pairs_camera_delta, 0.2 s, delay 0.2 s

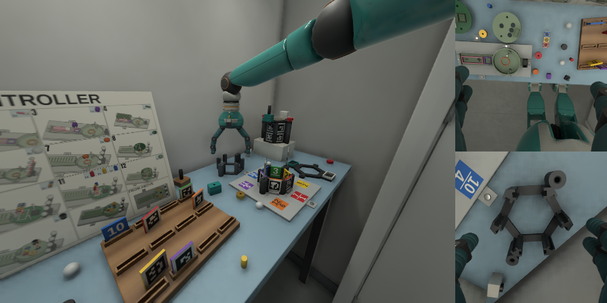R 11 -7 588, -1 93 36, -100 -3 5, 117, tips 0 -68 145, 12 66 146, -12 66 147. L -312 -46 25, 0 93 36, 74 -24 63, 126, tips 0 75 145, 12 -74 147, -12 -74 147. Base. Head -42 21. Camera 288, 0 -93 -36

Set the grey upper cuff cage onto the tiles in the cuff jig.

R: position x=+1 y=+6 z=+3 rotation rx=+0.1 ry=+0.0 rz=+0.0 grip=+1 thumb thumb_x=+0 thumb_y=-1 thumb_z=+0 index index_x=+0 index_y=+0 index_z=+0 middle middle_x=+0 middle_y=+0 middle_z=+0 | L: position x=+0 y=+0 z=+0 | base forward=+0 left=+0 turn_left=+0.0
